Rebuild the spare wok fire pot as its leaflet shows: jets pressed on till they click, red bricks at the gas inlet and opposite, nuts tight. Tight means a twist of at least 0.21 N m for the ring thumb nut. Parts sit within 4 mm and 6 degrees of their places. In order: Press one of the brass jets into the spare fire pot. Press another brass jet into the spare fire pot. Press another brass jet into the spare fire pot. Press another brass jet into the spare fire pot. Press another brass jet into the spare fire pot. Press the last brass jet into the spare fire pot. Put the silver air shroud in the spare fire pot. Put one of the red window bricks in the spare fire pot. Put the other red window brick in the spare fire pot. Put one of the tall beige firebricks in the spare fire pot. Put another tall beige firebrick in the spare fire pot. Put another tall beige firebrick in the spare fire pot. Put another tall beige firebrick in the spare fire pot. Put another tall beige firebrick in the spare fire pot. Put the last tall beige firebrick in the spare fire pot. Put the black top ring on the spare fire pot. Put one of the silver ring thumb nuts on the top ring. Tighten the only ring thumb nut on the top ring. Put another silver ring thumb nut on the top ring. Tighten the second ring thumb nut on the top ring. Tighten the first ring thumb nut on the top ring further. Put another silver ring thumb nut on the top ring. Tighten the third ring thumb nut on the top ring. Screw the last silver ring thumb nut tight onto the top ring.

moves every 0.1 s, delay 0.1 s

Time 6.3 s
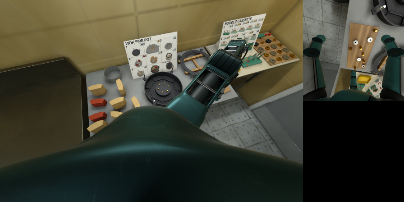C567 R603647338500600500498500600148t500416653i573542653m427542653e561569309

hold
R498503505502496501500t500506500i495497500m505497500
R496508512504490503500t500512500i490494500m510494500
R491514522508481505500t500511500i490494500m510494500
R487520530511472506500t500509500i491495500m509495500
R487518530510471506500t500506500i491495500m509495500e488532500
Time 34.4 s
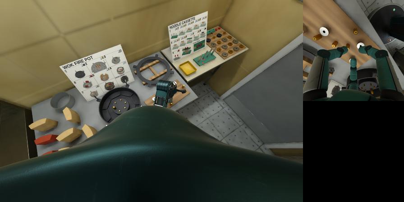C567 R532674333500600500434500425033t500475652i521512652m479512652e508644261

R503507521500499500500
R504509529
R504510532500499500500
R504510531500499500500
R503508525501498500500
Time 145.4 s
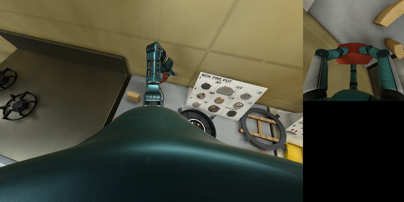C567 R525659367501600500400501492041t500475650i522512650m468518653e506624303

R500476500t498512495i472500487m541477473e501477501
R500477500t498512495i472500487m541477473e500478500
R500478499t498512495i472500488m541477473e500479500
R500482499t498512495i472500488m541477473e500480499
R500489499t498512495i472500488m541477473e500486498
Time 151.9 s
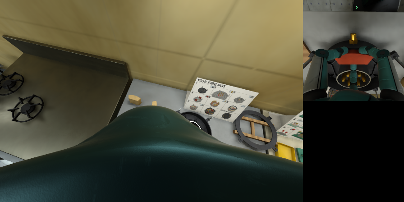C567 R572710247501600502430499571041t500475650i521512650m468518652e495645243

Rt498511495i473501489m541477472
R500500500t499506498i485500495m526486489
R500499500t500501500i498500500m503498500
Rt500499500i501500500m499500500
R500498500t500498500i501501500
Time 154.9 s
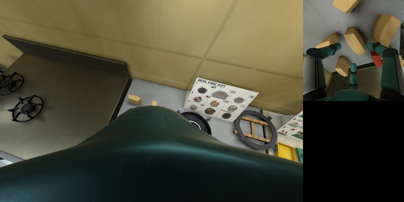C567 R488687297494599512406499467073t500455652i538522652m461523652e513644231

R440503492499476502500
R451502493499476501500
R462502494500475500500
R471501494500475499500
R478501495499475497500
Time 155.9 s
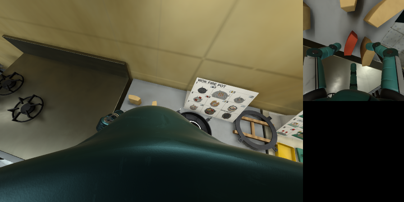C567 R451691292498600501464501407073t500455652i538522652m461523652e505645245

R488519504499490498500
R491520503500494500500
R494517502500497501500
R498513501
R500507500
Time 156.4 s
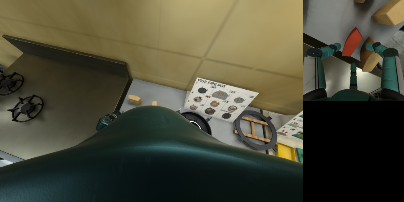C567 R446700294500600500477500403073t500455652i538522652m461523652e501645246

hold
hold
hold
hold
R500505500
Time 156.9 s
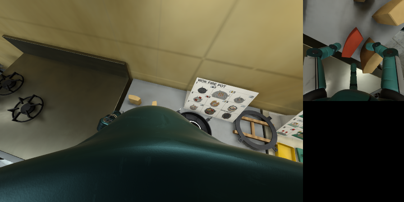C567 R446701293500600500477500403073t500455652i538522652m461523652e501645246

R500511501500500499500
R500518501
R500522501
R500519500
R500513500t500502500i498499500m502499500
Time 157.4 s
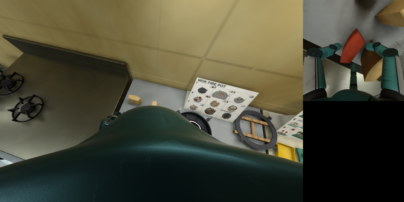C567 R447709294501600500477500403073t500455652i538522652m461523652e501645247

Rt500508500i493496500m507496500
R500502500t500511500i490494500m510494500
Rt500511500i490494500m510494500
Rt500501499i497498499m502499499
Rt500512496i484491494m515491494
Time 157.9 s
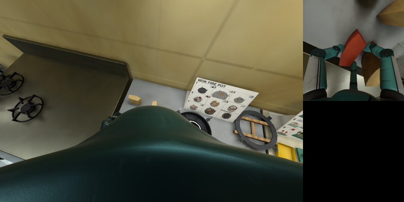C567 R446711294500600500477500403055t500464653i531518653m469518653e500645247

Rt500524491i471483485m529483486
Rt500531487i467480480m533481481
Rt500533485i473484484m526484485
R500500500t500533486i480487488m520487488
R500500499i483488490m517488490
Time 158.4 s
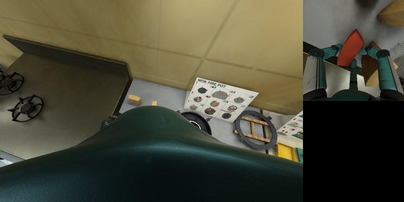C567 R446711294500600500477500403040t500460652i519511648m480511648e500645247

R499499498i483487490m516487490
R499499497i484486490m516486490
Ri484485490m515485490
Rt500534486i485484490m515485490
R500494499i485484490m514484490
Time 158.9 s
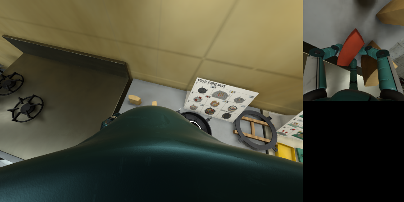C567 R446711293501600500477500403040t500460652i519511649m480511649e501645247

R500487500i486483489m514483490
R498476501501500501500i487482489m513483490
R495465503502500503500i487482489m513482490
R488453506504500507500i488482490m512482491
R481447511505502511500t500535485i488482490m511482491
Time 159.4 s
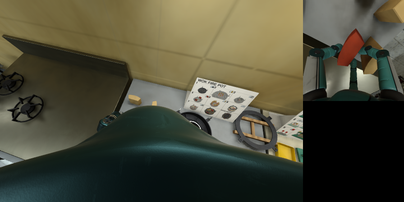C567 R445700293498600501477501403040t500460652i519511649m480511649e501645246

R476448516506508515500i489481490m511482491
R474454521506516518500i490481491m510481491
R474464528505525521500i490481491m509481491
R477474533502533523500i491481491m509481492
R482484538499539525500i492480491m508481492
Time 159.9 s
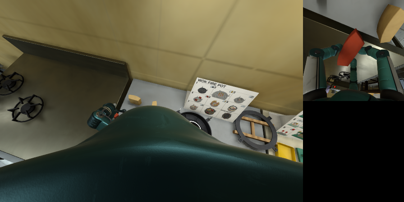C567 R431678305470594516451499413040t500460652i519511649m480511649e496645249

R487489541497542526500i492480492m507480492
R493493543495543526500i493480492m507480492
R498494544494543526500i494480492m506480493
R505495543492542525500i494479492m505480492
R511496542491541523500i495479493m505479493
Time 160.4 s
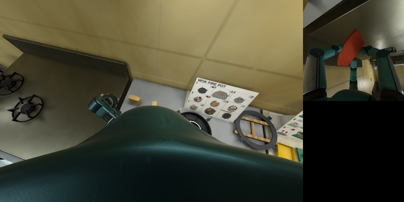C567 R426673327451577540413460470040t500460652i519511649m480511649e488643258

R519498540489540522500i495479493m505479493
R524499537488539521500i495479493m505480493
R529500533487539520500t500535484i495479492m505480493
R533500530487539520500i495479493m505480493
R535499528488539521500i495479493m505480493
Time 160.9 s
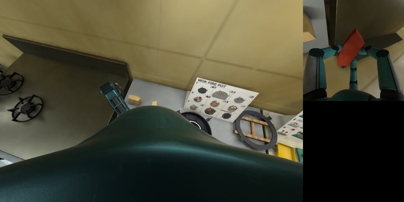C567 R436673346457570557434433533040t500460652i519511649m480511649e487640268

R536498526489539521500i495479493m505480493
R537495524490539522500i495479493m505480493
R537494521490538522500i495479493m505480493
R537494517491538523500i495479493m505480493
R537494513491538523500i495479493m505480493
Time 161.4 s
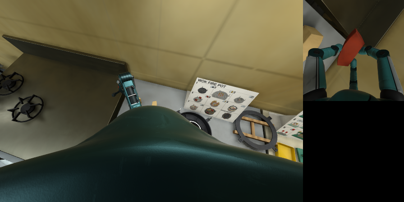C567 R456672361476570567509433573040t500460651i519511649m480511649e493639275

R538494506489539523500i495479493m504480493
R537494500488539522500i495480493m504480493
R535496493486540522500i495480493m504480493
R532498487484540522500i495480493m504480493
R529501481481541521500i495480493m504480494
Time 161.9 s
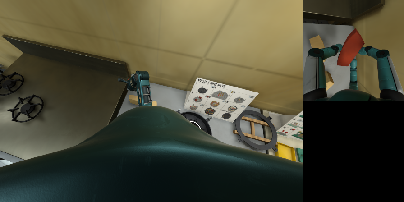C567 R476671361494579561578466552040t500460651i519511649m480511648e500640274

R526501477480543520500i495480493m504480494
R522503473479545518500i496480493m504480494
R520504471478546516500i496480493m504480494
R517504472478546514500i496480493m504480494
R516504474480547512500t500536484i496480493m504480494
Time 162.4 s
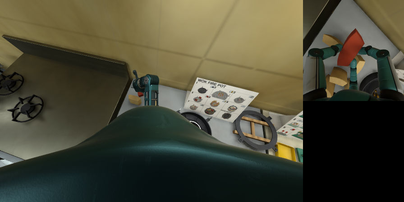C567 R488673348501596528598504482040t500460651i519511649m480511648e504642268

R514504479483548508500i496480493m504480494
R513503485486547506500i496480493m504480494
R511501493491541503500i496480493m504480494
R510500497494533502500i496480494m504480494
R507499501497523501500i496480494m504480494
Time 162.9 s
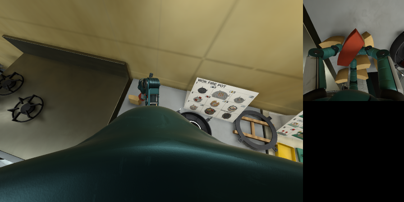C567 R495675340500600502555501416040t500460651i519511648m480511648e504643263

R504498502499515500500i496480494m504480494
R502498501500508499500i496480494m504480495
Ri496480494m504480495
Ri496480494m504480494
Ri496480494m504480494
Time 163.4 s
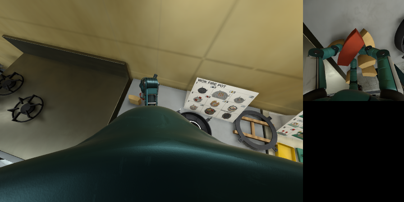C567 R497675340500600500537499407040t500460651i519511649m480511649e504643263

Ri496480494m504480494
R500499500i496480494m504480494 B492500500
Ri496480494m504480494 B479500500
Ri496480494m504480494 B464500500
Ri496480494m504480494 B452500500
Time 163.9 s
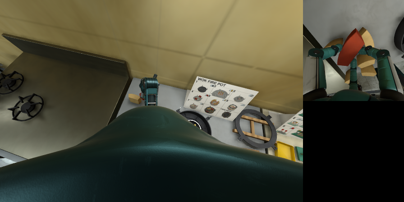C567 R497676339500600499538499407040t500460651i519511649m480511649e504643262

Ri496480494m504480494 B443500500
Ri496480494m504480494 B439500499
Ri496480494m504480494 B439500499
Ri496480494m504480494 B444500499
Ri496480494m504480494 B452500500
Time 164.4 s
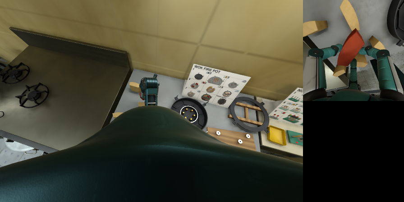C567 R497675341500600500538500407040t500460651i519511649m480511649e504644267

Ri496480494m504480494 B464500500
Ri496480494m504480494 B479500500
Ri496480494m504480494 B493500498
Ri496480494m504480494 B501500489
Ri496480494m504480494 B503500476
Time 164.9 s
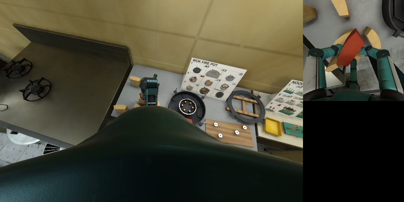C566 R497675341500600500538500407040t500460651i519511649m480511649e504644265

Ri496480494m504480494 B503500462
R502497498i496480494m504480494 B503500450
Ri496480494m504480494 B503500440
Ri496480494m504480494 B503500431
Ri496480494m504480494 B504500425
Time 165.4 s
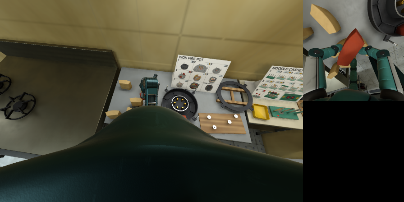C567 R497675340500600500538500407040t500460651i519511649m480511649e503644264

Ri496480494m504480494 B504500422
R500499501i496480494m504480494 B504500421
Ri496480494m504480494 B504500421
Ri496480494m504480494 B504500425
Ri496480494m504480494 B504500432
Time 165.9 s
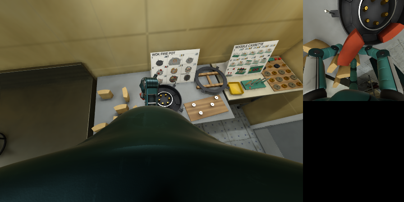C567 R497675340500600499538499407040t500460651i519511649m480511649e503643263

Ri496480494m504480494 B504500440
Ri496480494m504480494 B503500450
Ri496480494m504480494 B502500462
R499498499i496480494m504480494 B501500475
Ri496480494m504480494 B501500489
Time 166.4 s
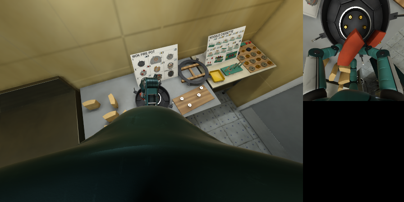C567 R497676340500600499538499407040t500460651i519511649m480511649e504643263

R498498499i496480494m504480494
Ri496480494m504480494
Ri496480494m504480494
Ri496480494m504480494
Ri496480494m504480494
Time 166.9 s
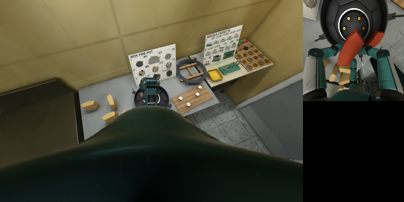C567 R497675340500600500538499407040t500460651i519511649m480511649e504643263

R501498499i496480494m504480494
Ri496480494m504480494
Ri496480494m504480494
Ri496480494m504480494
Ri496480494m504480494
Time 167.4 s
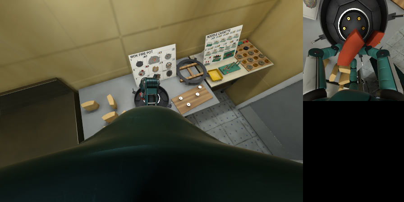C567 R497675340500600500538500407040t500460651i519511649m480511649e504643263

R500499502i496480494m504480494
R500501505i496480494m504480494
R499505512i496480494m504480494
R498510520501500500500i496480494m504480494
R497515529i496480494m504480494
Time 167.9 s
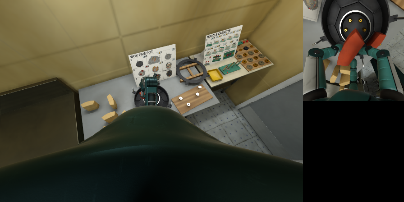C567 R496678344500600499538499407040t500460651i519511649m480511649e504643265

R497519538502500501500i496480494m504480493
R497521543i496480494m504480493
R497522544502500500500i496480494m504480494
R496520541502500500500i496480494m504480494
R497517535i496480494m504480494
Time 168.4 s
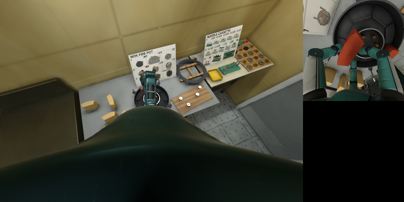C567 R495689364500600501538501407040t500460651i520511649m480511649e503638279

R498512527502500501500i496480494m504480494
R499507518i496480494m504480494
R499503510i496480494m504480494
R500499504502500500500i496480494m504480494
Ri496480494m504480494
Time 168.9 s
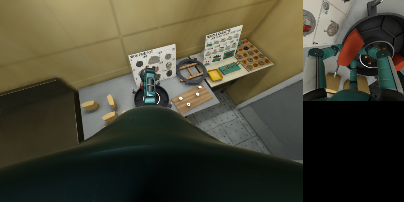C567 R494695375499600502538502407040t500460651i520511649m480512649e503632291

Ri496480494m504480494
Ri496480494m504480494
Ri496480494m504480494
Ri496480494m504480494
Ri496480494m504480494
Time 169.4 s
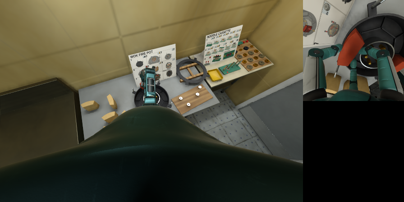C567 R494695375499600503538503407040t500460651i520511649m480512649e503632291

Ri496480494m504480494
Ri496480494m504480494
Ri496480494m504480494
R500500500i496480494m504480494
R499502500i496480494m504480494
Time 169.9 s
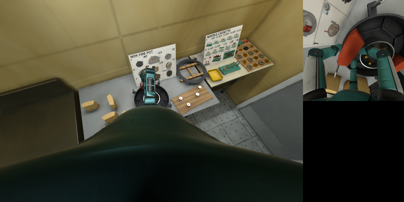C567 R494695375499600503538503407040t500460651i520511649m480512649e503632291

R499506500i496480494m504480494
R499512500500501500500i496480494m504480494
R500519500i496480494m504480494
R500523499i496480494m504480494
R500522499i496480494m504480494
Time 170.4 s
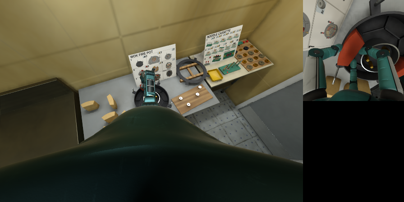C567 R494702375499600503537503407040t500460651i520511649m480512649e503631292

R500518500i496480494m504480494
R500513500i496480494m504480494
R500507500i496480494m504480494
R500502500i496480494m504480494
Ri496480494m504480494
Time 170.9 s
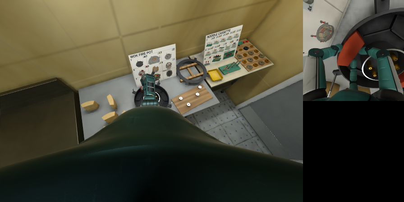C567 R494710375500600503537503407040t500460651i520511649m480512649e502629295

Ri496480494m504480494
Ri496480494m504480494
Ri496480494m504480494
Ri496480494m504480494
Ri496480494m504480494
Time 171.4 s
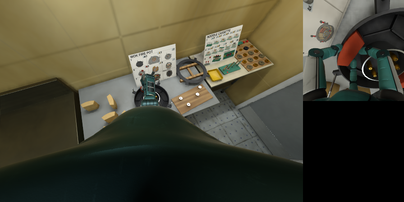C567 R494710375500600503537503407040t500460651i520511649m480512649e502629295

R500500500t500521493i497489497m503489497
Rt500502500i500499500m500499500
R500499499t500499500i501500500m499500500
R500498499t500499500i502501500m498501500
R500496500t500500499i502501500m498501500
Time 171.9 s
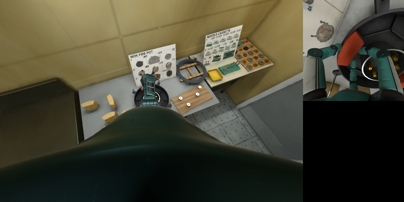C567 R494710375499600503537503407043t500457652i520512649m479512649e502629296

R500491500t500499500i502501500m497501500
R500484499t500497500i504502500m496502500
R499475498499499500500i504502500m496502500
R496469494499497500500t500499500i510506502m491505502
R491467487500494500500t500501501i510506503m491505503
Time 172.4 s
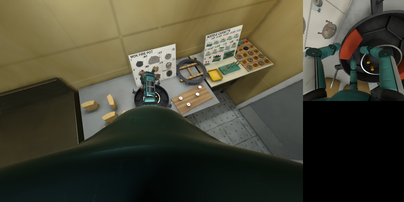C567 R493702375500600503538503407053t500455652i525514649m474515649e503631293

R485472478500490500500t500499501i511506503m489506503
R479480469499485500500t500500501i507504502
R473488461499481499500i505503501m495503501
R469494455499479499500t500501500
R467498453499478500500
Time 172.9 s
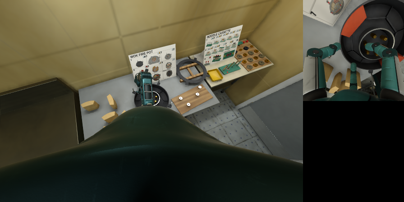C567 R483690360500600503559503419071t500455653i538522653m462522653e501638280

R466499452499477500500
R466500452498476500500
R466499452498476500500
R467499452499477500500
R467499452499477500500
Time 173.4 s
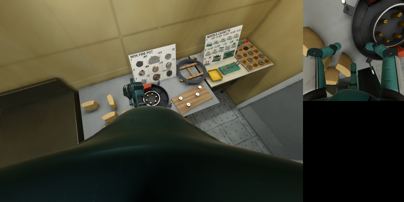C567 R466689335500600502586501449072t500455653i538522653m462522653e499643264

R467499452499477500500
R466499452499477500500
R467499453499478500500
R467499453498478500500
R467499453498477500500
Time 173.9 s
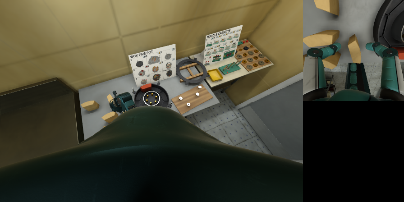C567 R449689311500600502599500488072t500455653i538522653m462522653e500645253

R466499452499477500500
R468500454499478501500
R470502457499479501500
R474505463499482500500
R479507471499486500500
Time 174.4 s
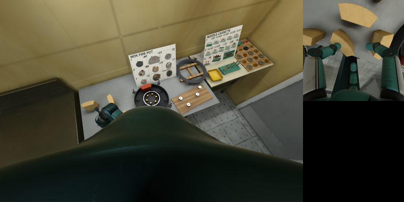C567 R433689287500600501596500527072t500455653i539522653m462522653e499645249

R486508481499491501500
R492508490499495501500
R497507496
hold
R500501500
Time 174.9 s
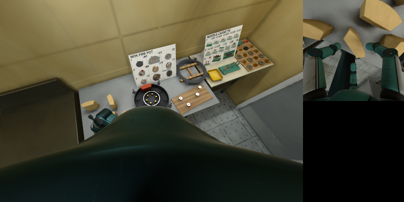C567 R428693280500600500592500538072t500455653i539522653m462522653e498645249

hold
hold
hold
R500503500
R500508500
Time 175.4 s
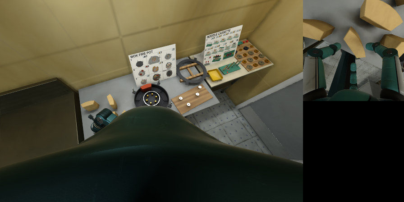C567 R428693280500600500592500538072t500455653i539522653m462522653e498645249

R500516500
R500521500
R500523500
R500521500
R500515500
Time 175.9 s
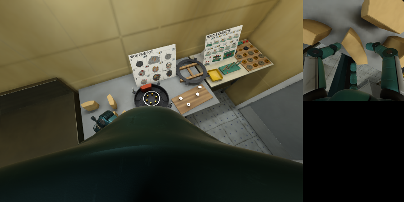C567 R428702280500600500592500538072t500455653i539522653m462522653e498645249

R500508500t500503500i497498500m503498500
R500504500t500509500i492496500m508496500
Rt500513500i489494500m511494500
Rt500512500i489494500m511494500
Rt500507498i491495497m509495497
